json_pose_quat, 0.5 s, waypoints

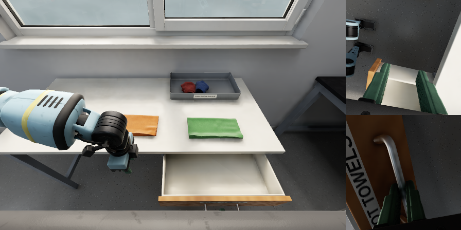R 236 -211 665, 81 0 -58, -58 0 -81, 10. L 358 157 892, -1 1 -100, 100 1 -1, 40. Base. Head 0 48. Camera 157 0 1378, 67 0 -74, 0 -100 0
{"right": {"position": [0.236, -0.211, 0.665], "rotation": [0.324, -0.630, 0.628, -0.324], "gripper": 0.010}, "left": {"position": [0.358, 0.157, 0.892], "rotation": [0.007, -0.704, -0.710, -0.002], "gripper": 0.040}, "base": [0.000, 0.000, 0.000], "head": [0.000, 0.837]}

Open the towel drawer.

{"right": {"position": [0.213, -0.211, 0.668], "rotation": [0.326, -0.626, 0.631, -0.322], "gripper": 0.000}, "head": [0.000, 0.836]}
